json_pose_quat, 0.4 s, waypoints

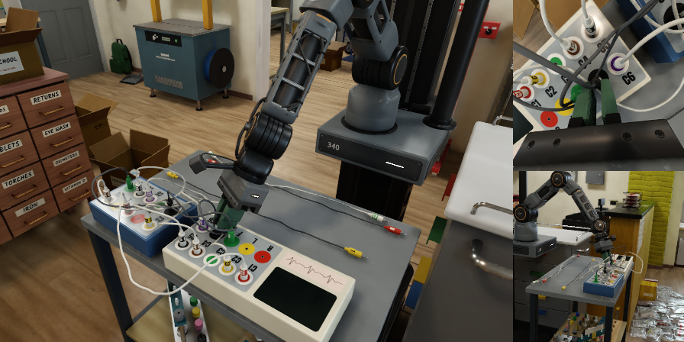R 609 -79 925, 43 -22 -88, -46 -89 0, 11. Base. Camera 1004 283 1372, -69 -50 -53, -59 81 1
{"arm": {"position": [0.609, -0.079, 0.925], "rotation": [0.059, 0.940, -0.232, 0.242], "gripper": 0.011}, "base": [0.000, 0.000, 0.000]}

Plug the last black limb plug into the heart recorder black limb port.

{"arm": {"position": [0.608, -0.079, 0.915], "rotation": [0.061, 0.942, -0.231, 0.233], "gripper": 0.007}}
